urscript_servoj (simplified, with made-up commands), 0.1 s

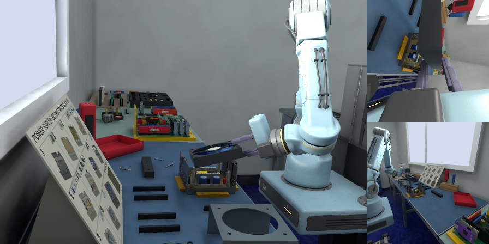R joints -43 26 22 129 -104 97 30, 382 225 148, 72 -56 -41, 40 -16 90, 25. Torso joints 458. Base. Camera 693 1067 411, -18 -96 -21, -98 17 6
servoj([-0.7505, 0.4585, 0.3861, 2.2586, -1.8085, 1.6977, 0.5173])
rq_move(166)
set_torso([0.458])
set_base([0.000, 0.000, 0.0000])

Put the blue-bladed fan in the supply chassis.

servoj([-0.7285, 0.4455, 0.3920, 2.2349, -1.7630, 1.6866, 0.4980])
rq_move(255)
